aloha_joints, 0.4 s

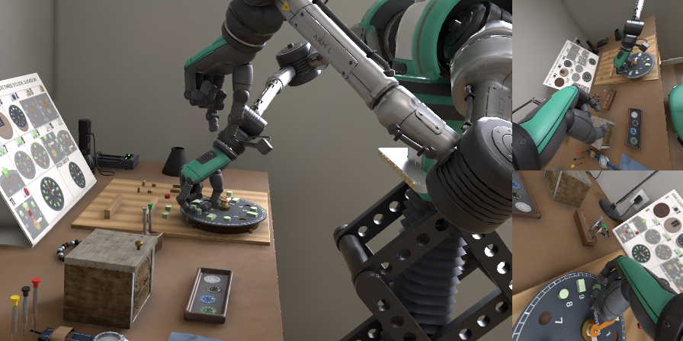R joints 72 48 -100 114 29 -49 59, 444 -75 815, 4 -3 -100, 86 50 2, 3, tips 18 34 106, 18 58 108, 7 45 64, -10 43 56, -22 42 51. L joints 26 58 -2 125 87 -89 -15, 401 231 1062, 0 0 -100, -57 82 0, 17, tips 15 -24 124, 15 -69 126, 7 -43 74, -10 -40 66, -21 -39 60. Torso joints 290. Base. Camera 386 1011 1206, -5 -97 -26, -99 3 10
[0.460, 1.015, -0.034, 2.177, 1.514, -1.549, -0.258, 0.18, 0.015, -0.024, 0.124, 0.015, -0.069, 0.126, 0.007, -0.043, 0.074, -0.010, -0.040, 0.066, -0.021, -0.039, 0.060, 1.250, 0.836, -1.754, 1.986, 0.498, -0.850, 1.023, 0.03, 0.018, 0.034, 0.106, 0.018, 0.058, 0.108, 0.007, 0.045, 0.064, -0.010, 0.043, 0.056, -0.022, 0.042, 0.051, 0.290, 0.000, 0.000, 0.000]

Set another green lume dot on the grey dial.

[0.461, 1.015, -0.035, 2.177, 1.513, -1.549, -0.257, 0.18, 0.015, -0.024, 0.124, 0.015, -0.069, 0.126, 0.007, -0.043, 0.074, -0.010, -0.040, 0.066, -0.021, -0.039, 0.060, 1.240, 0.831, -1.755, 1.975, 0.488, -0.844, 1.027, 0.00, 0.018, 0.037, 0.105, 0.020, 0.054, 0.106, 0.007, 0.045, 0.063, -0.010, 0.044, 0.056, -0.021, 0.041, 0.052, 0.290, 0.000, 0.000, 0.000]
